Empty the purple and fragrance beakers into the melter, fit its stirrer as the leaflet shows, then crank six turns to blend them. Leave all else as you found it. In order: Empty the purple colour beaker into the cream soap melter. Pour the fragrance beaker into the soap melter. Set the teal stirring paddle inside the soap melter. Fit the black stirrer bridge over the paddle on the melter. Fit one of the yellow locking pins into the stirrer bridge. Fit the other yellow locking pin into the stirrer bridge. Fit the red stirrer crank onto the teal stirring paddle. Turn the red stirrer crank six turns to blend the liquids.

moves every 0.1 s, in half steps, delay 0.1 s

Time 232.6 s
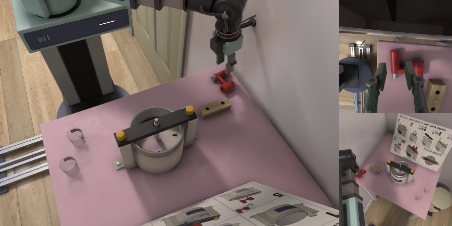C557 R547650394515598509552500415034e516595398

hold
hold
R500502500
R502518501
R502536504
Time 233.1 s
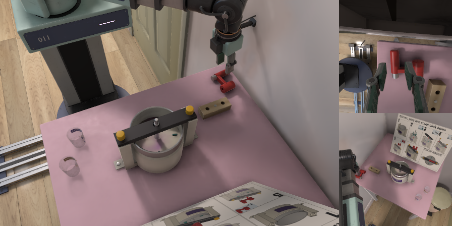C557 R547652394515598509552500415034e516596398

R503550505
R503554505
R505542504
R502526501
R502512501
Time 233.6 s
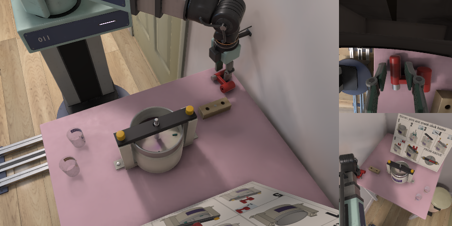C557 R548660395515598509552500415034e516603399

hold
hold
R500500500500500500466
hold
hold
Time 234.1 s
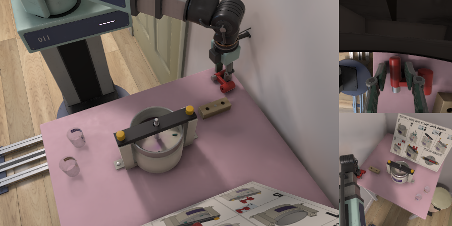C557 R548661395515598509552500415031e516604399

hold
hold
hold
hold
hold
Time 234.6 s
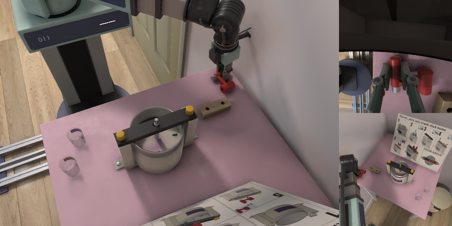C557 R548661395515598509552500415019e516604399

hold
hold
R500478500
R498458499497504500500
R497446495490514503500
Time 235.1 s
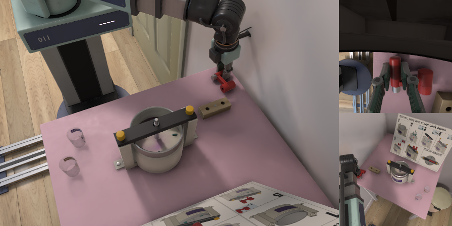C557 R548658395515599509552500414019e516601399

R494446488482526504500
R489452481478534503500
R487454474475538503500
R484458469473540502500
R484460465473542499500
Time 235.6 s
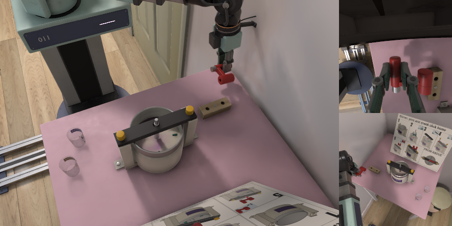C557 R546647391512599491531487406019e515593405

R480462464471540498500
R480462461471540495500
R480464461471540495500
R479466458472540493500
R479468458472538491500
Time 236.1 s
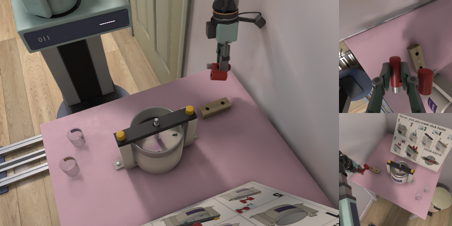C557 R541640383509594468502468405019e513589409

R478468457470538489500
R477468459470536489500
R478468457470536486500
R478470457470536486500
R476470456470534484500
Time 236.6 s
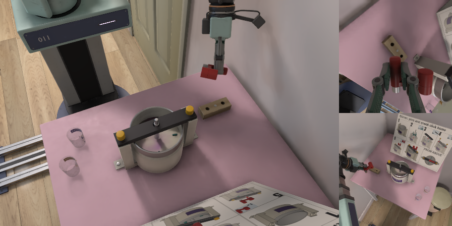C557 R536632373505583445472448419019e510588411

R476472456470534484500
R476472456469532481500
R476472456468532480500
R476472456469530478500
R476472456469530478500
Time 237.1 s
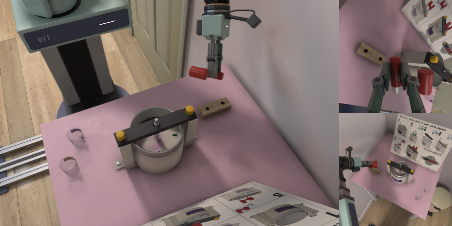C557 R532627365501570429450439439019e507590412

R475472455467528477500
R475472455469528475500
R473474456467526474500
R476474456467524474500
R476474456465522473500
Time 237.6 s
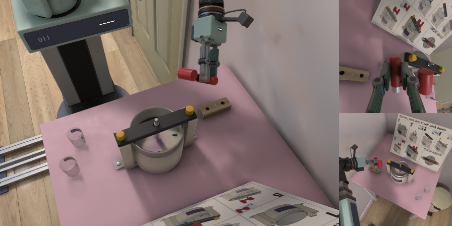C557 R526622355496552415429439466019e505593411

R476474456467520471500
R475476455467520471500
R475476455465518470500
R475478455465516470500
R473478456465514470500
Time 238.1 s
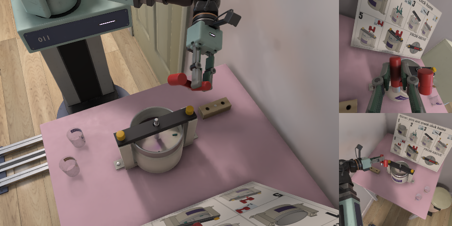C557 R520616345492529404413452493019e502599408

R475478455466514468500
R475480455466512468500
R476480456465510467500
R475482455464508469500
R473484456464506469500
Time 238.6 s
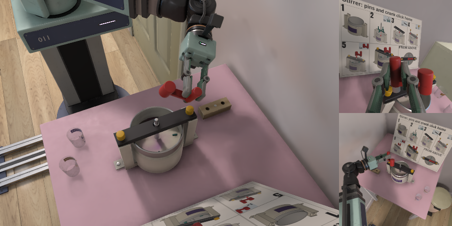C557 R515612335488506401404474510019e499606403

R475488455464504469500
R475494457465504467500
R480506464468502470500
R484518472471500475500
R490518484481500485500
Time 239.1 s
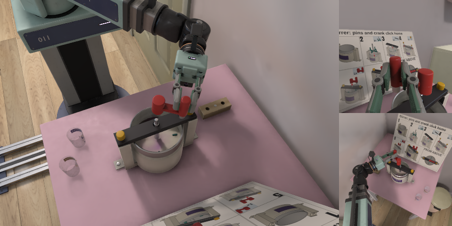C557 R511612328486486402401496515019e497616395

R496512492491500493500
hold
hold
hold
hold
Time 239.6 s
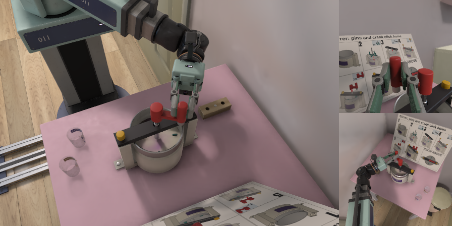C557 R510613327485483403401500515019e497618394

hold
hold
hold
hold
hold
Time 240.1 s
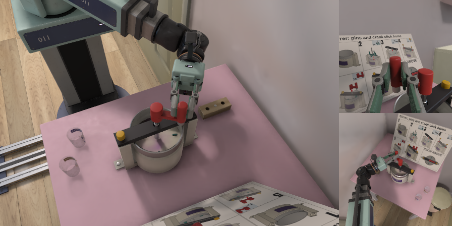C557 R510613327485483403401500515019e497618394

hold
hold
hold
R499506502
R499512502497500500500
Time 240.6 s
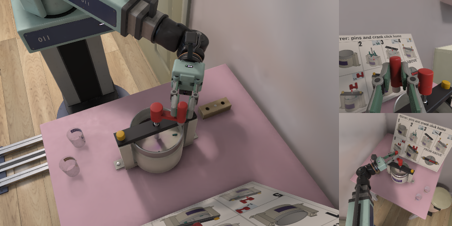C557 R510613327485483403401500515019e497619394

R500518500
R500520500
R498522499
R500522500
R500516500
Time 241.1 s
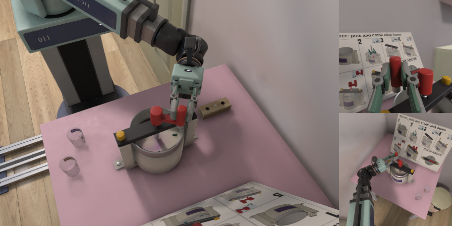C557 R510618327485481403401500515019e497623394

hold
hold
hold
hold
hold
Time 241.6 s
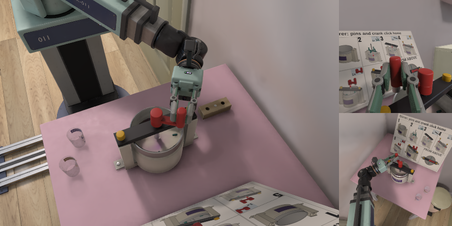C557 R510619327485482403401499515019e497623394

R500502500500500500513
hold
hold
hold
hold
